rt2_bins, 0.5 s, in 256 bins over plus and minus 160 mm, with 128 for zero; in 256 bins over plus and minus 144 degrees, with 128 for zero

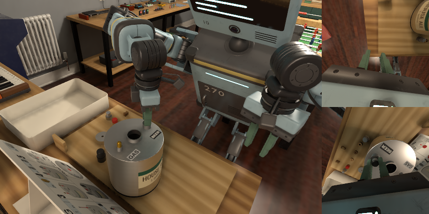R 514 -119 1025, 0 -1 -100, 68 73 -1, 19. L 476 183 1076, 0 1 -100, -27 -96 -1, 30. Base. Camera 889 169 1432, -67 -43 -61, -57 82 5

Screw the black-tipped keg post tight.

0 128 128 128 128 128 106 255 128 128 128 128 128 128 186 128 128 128
